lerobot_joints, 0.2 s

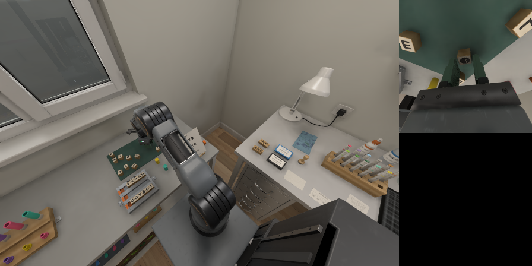R joints 1 54 80 0 46 -48, 602 -12 38, 0 0 -100, 72 -69 0, 30. Torso joints 477. Base. Camera -3 113 742, 48 -45 -75, -69 -73 0
{"j1.pos": 1.4, "j2.pos": 54.3, "j3.pos": 79.7, "j4.pos": 0.2, "j5.pos": 46.1, "j6.pos": -47.6, "grip.pos": 32, "t1.pos": 476.6, "forward.pos": 0.0, "left.pos": 0.0, "turn_left.pos": 0.0}

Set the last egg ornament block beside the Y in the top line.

{"j1.pos": 1.3, "j2.pos": 55.2, "j3.pos": 79.6, "j4.pos": 0.1, "j5.pos": 45.2, "j6.pos": -47.5, "grip.pos": 20, "t1.pos": 476.7, "forward.pos": 0.1, "left.pos": 0.0, "turn_left.pos": 0.0}
